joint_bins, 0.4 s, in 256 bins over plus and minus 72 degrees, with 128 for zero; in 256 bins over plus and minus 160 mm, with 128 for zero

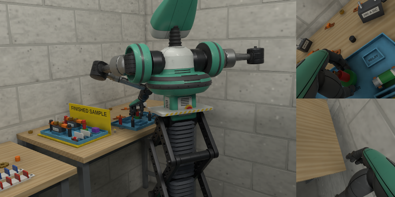R joints 81 97 -81 129 -118 61 -131, 416 -373 192, 0 0 -100, 98 -18 0, 96, tips 15 -12 123, 21 106 124, 4 106 125, -13 107 122, -28 104 102. L joints 85 28 -115 113 40 -89 128, 416 78 21, 1 1 -100, -86 -51 -2, 33, tips 15 -22 124, 24 -69 125, 6 -69 125, -10 -43 55, -22 -42 51. Torso joints 325. Base. Camera -1257 651 502, 91 -36 -20, -37 -93 -3

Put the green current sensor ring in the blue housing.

128 128 128 128 128 128 128 255 128 128 128 128 128 128 128 128 128 128 128 128 128 128 128 128 128 128 128 128 128 128 81 128 140 130 129 123 129 128 121 130 128 128 128 128 128 128 128 128 128 128
